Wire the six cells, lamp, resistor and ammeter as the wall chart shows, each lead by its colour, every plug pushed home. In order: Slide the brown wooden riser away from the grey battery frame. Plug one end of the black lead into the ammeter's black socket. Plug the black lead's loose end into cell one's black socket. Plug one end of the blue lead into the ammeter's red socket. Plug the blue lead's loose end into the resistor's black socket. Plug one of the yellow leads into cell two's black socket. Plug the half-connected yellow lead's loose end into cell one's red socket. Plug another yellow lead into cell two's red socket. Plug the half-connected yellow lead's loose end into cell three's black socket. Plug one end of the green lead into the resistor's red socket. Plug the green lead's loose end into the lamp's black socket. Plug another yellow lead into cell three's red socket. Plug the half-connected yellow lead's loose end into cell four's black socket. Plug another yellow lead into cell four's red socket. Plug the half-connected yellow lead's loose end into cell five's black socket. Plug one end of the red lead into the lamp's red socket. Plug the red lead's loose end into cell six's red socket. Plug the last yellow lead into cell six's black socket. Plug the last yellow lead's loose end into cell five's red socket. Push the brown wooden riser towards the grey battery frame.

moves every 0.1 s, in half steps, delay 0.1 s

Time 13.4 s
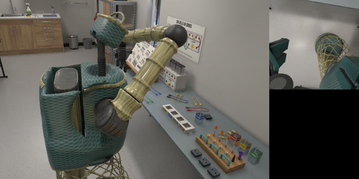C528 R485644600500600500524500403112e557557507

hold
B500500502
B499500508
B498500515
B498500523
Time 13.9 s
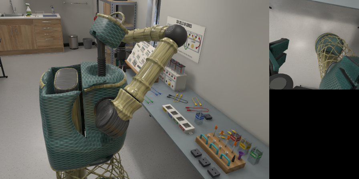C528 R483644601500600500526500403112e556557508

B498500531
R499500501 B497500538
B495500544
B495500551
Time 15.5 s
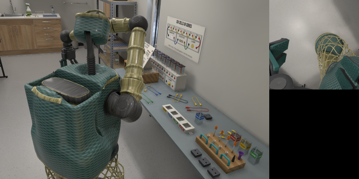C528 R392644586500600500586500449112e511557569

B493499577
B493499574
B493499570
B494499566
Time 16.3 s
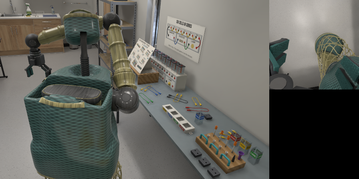C528 R354644550501600500599500489112e469557584

B496500538
B497500531
B498500524
R501500501 B499500516
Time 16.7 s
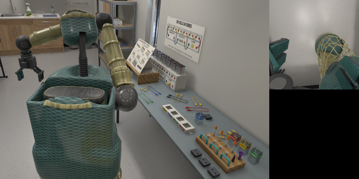C528 R348644538500600500600500500112e457557585

B499500508
R501500501 B501500503
B507500501
B515500502
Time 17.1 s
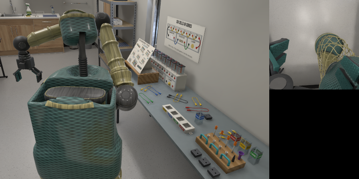C528 R347644536500600500600500502112e454558585

R500500506 B522500505
B529500507
B536500508
B543500509
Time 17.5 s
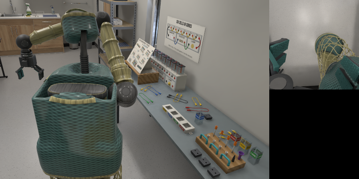C528 R346644546500600500600500503112e453557595

B549500511
B554501512
B559501512
B563501510
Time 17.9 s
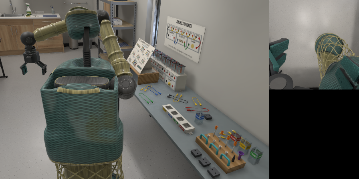C528 R343644566500600500600500506112e448558616

B565501511
B568501512
B570501512
B570501513
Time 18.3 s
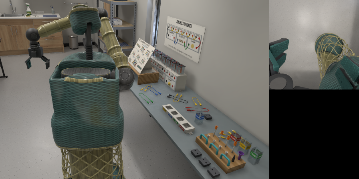C528 R339644591500600500599500510112e443558645

B570501513
B569501512
B567501511
B563500511
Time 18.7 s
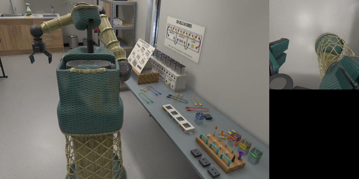C528 R333644618500600500599500514112e435557676

B560500511
B556501512
B551501510
B545500507
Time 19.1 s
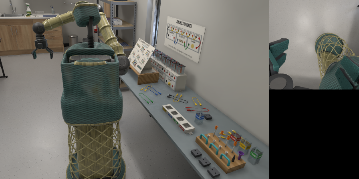C528 R328644640500600500598500518112e427558703

B539500506
B532500507
B525500505
B518500504
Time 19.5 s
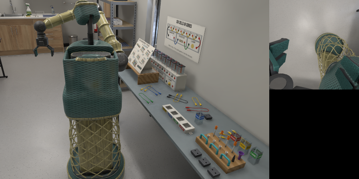C528 R324644655500600500598500519112e422558720

B510500502
hold
hold
hold
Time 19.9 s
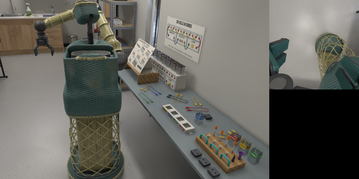C528 R323644657500600500598500520112e420558725

hold
hold
hold
R496502502501500501500
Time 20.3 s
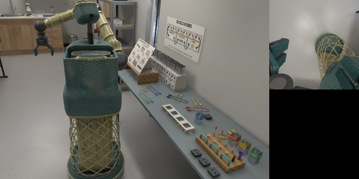C528 R323644658500600500598500520112e420558725

R492504506502498504500
R488506510502498507500
R482508514503498508500
R478512515505496510500
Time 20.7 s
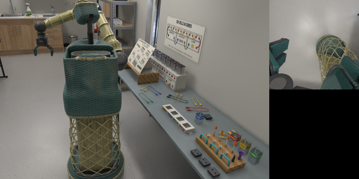C528 R321645659497600502598503521112e420558725

R474514520505494513500
R471514523505494515500
R467514527506494517500
R463516529508492518500e504496498
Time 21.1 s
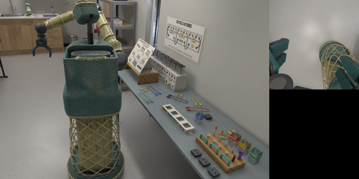C528 R315648664487599505596512525112e420559726

R460516529509488519500e504496498
R459516533510486522500e504500504
R458516535511486524500e504500504
R458516535511484524500e504500504
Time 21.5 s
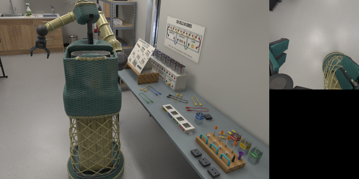C528 R306652671471595510591524535112e420559727

R455514532512480525500e504502504
R453512533514478526500e504502504
R456510530514474526500e504502504
R459510527515472525500e503502506
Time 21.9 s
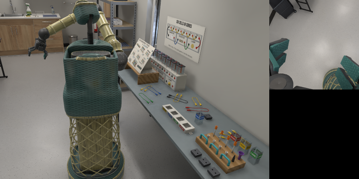C528 R296655679453587512578535551112e421560728

R462512524515470525500e503502506
R466512520517466523500e506502505
R472514515518462522500e506502505
R479516511518460522500e505502507
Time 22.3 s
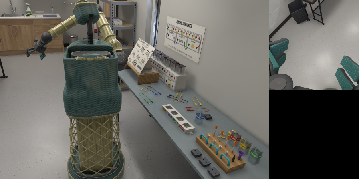C528 R288658683436576508556540573112e421560729

R486518503517458520500e506504508
R494522497518456516500e505506510
R503528494519452515500e505506510
R514532491519450512500e506506511
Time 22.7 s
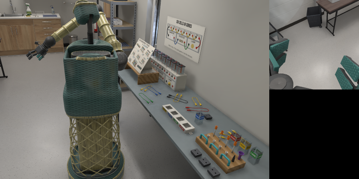C528 R285662684425566494523534591112e422561730

R526540489519448509500e506508511
R538546485517446505500e505506510
R550554483517446502500e505506507
R562558486517444499500e504504504
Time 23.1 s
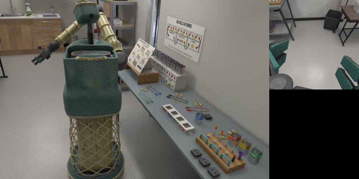C528 R292672681428564473482520596112e424563733

R575564489518442495500e504502504
R588568496518442492500e503500506
R599572504516442488500e504500504
R608574512515444484500e504502504
